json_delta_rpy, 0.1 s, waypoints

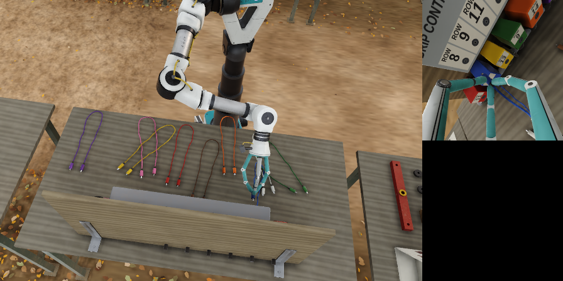R 728 -130 225, 67 -23 -70, -67 22 -71, 11, tips 0 -21 199, 8 0 197, -7 -1 197. Base. Camera 1186 -473 1426, -50 16 -85, 23 97 5

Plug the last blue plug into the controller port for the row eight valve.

{"arm": {"position": {"x": 46.7, "y": -10.9, "z": 14.0}, "rotation": {"roll": -0.2, "pitch": -0.3, "yaw": -1.1}, "grip": 0.08, "thumb": {"thumb_x": 0.0, "thumb_y": 0.2, "thumb_z": 0.0}, "index": {"index_x": -18.3, "index_y": -2.3, "index_z": -6.9}, "middle": {"middle_x": 17.6, "middle_y": -1.5, "middle_z": -6.9}}, "base": {"forward": 0.0, "left": 0.6, "turn_left": 0.0}}
